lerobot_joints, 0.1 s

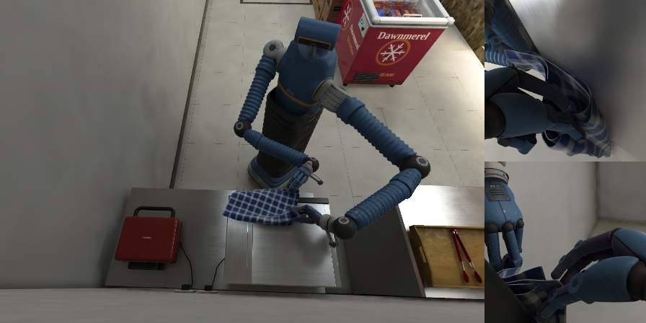R joints 63 -19 -87 90 -55 -90 78, 564 479 1220, 98 17 -14, 14 3 99, 34, tips 15 17 144, 23 66 142, 6 66 142, -11 66 138. L joints 125 83 -120 93 -32 70 9, 688 570 1243, 79 -51 -34, 61 67 42, 0, tips 15 -38 144, 23 -51 142, 1 -43 141, -10 -35 58. Torso joints 462. Camera 1007 640 2267, -30 -37 -88, -77 64 0
{"right_j1.pos": 63.2, "right_j2.pos": -18.6, "right_j3.pos": -87.5, "right_j4.pos": 90.2, "right_j5.pos": -55.5, "right_j6.pos": -90.1, "right_j7.pos": 78.0, "right_grip.pos": 29, "right_thumb_x.pos": 14.6, "right_thumb_y.pos": 16.9, "right_thumb_z.pos": 144.5, "right_index_x.pos": 23.0, "right_index_y.pos": 66.1, "right_index_z.pos": 142.5, "right_middle_x.pos": 6.2, "right_middle_y.pos": 66.1, "right_middle_z.pos": 142.3, "right_ring_x.pos": -10.5, "right_ring_y.pos": 66.3, "right_ring_z.pos": 137.6, "left_j1.pos": 124.9, "left_j2.pos": 83.2, "left_j3.pos": -120.2, "left_j4.pos": 92.6, "left_j5.pos": -32.4, "left_j6.pos": 69.9, "left_j7.pos": 9.5, "left_grip.pos": 0, "left_thumb_x.pos": 15.2, "left_thumb_y.pos": -38.0, "left_thumb_z.pos": 143.8, "left_index_x.pos": 23.2, "left_index_y.pos": -50.6, "left_index_z.pos": 141.5, "left_middle_x.pos": 1.3, "left_middle_y.pos": -42.7, "left_middle_z.pos": 140.9, "left_ring_x.pos": -9.5, "left_ring_y.pos": -35.3, "left_ring_z.pos": 58.0, "t1.pos": 461.6}

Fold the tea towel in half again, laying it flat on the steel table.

{"right_j1.pos": 63.1, "right_j2.pos": -18.7, "right_j3.pos": -86.6, "right_j4.pos": 90.6, "right_j5.pos": -53.8, "right_j6.pos": -89.7, "right_j7.pos": 76.6, "right_grip.pos": 29, "right_thumb_x.pos": 14.7, "right_thumb_y.pos": 17.0, "right_thumb_z.pos": 144.5, "right_index_x.pos": 22.3, "right_index_y.pos": 66.3, "right_index_z.pos": 142.1, "right_middle_x.pos": 6.2, "right_middle_y.pos": 66.4, "right_middle_z.pos": 142.3, "right_ring_x.pos": -10.5, "right_ring_y.pos": 66.4, "right_ring_z.pos": 137.6, "left_j1.pos": 124.9, "left_j2.pos": 83.2, "left_j3.pos": -120.2, "left_j4.pos": 92.6, "left_j5.pos": -32.4, "left_j6.pos": 70.0, "left_j7.pos": 9.5, "left_grip.pos": 0, "left_thumb_x.pos": 17.4, "left_thumb_y.pos": -68.0, "left_thumb_z.pos": 137.2, "left_index_x.pos": 20.1, "left_index_y.pos": -36.4, "left_index_z.pos": 135.2, "left_middle_x.pos": 5.2, "left_middle_y.pos": -30.8, "left_middle_z.pos": 133.2, "left_ring_x.pos": -9.5, "left_ring_y.pos": -35.4, "left_ring_z.pos": 58.0, "t1.pos": 461.6}
